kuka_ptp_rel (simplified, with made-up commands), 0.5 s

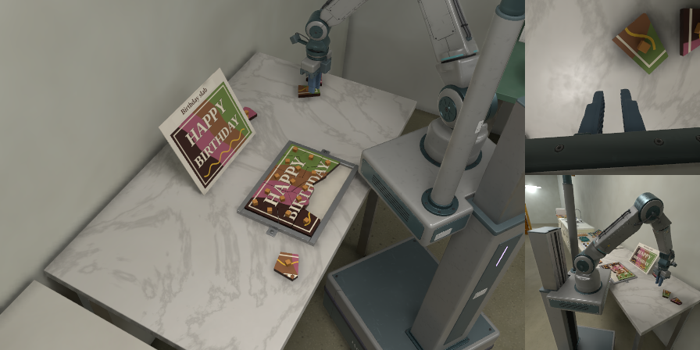R joints 4 40 31 109 -31 39 18, 516 162 78, 0 0 -100, 46 -89 0, 19. Torso joints 591. Base. Camera -635 915 1124, 61 -30 -73, -45 -90 0

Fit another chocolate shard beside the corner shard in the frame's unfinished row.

PTP_REL {A1 3.78, A2 8.28, A3 -4.26, A4 -17.62, A5 3.96, A6 7.40, A7 -1.74}
